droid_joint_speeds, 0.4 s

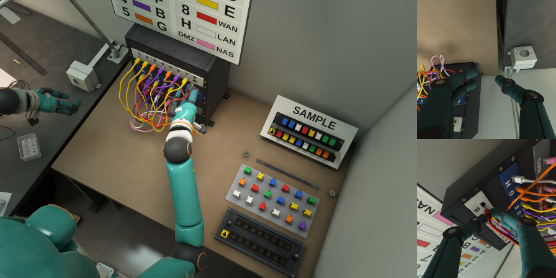R joints 48 24 -14 102 20 -56 -128, 666 -101 299, 90 36 -24, -40 46 -79, 11, tips 0 -5 144, 12 13 144, -12 33 147. L joints 66 82 -60 127 54 -60 -30, 503 253 197, 62 -12 -77, 19 98 1, 31, tips 0 25 145, 12 -23 147, -12 -24 147. Torso joints 480. Base. Camera 162 -395 1171, 40 17 -90, 46 -89 3

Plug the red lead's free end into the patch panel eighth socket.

[0.07, 0.11, 0.01, -0.12, 0.33, 0.08, -0.13, 1.00, 0.000, 0.000, 0.000, 0.000, 0.000, 0.000, 0.000, 0.000, 0.000, 0.00, 0.00, 0.00, 0.00, 0.00, 0.00, 0.00, 0.75, 0.000, 0.000, 0.000, 0.000, 0.000, 0.000, 0.000, 0.000, 0.000, 0.000, 0.000, 0.000, 0.000]
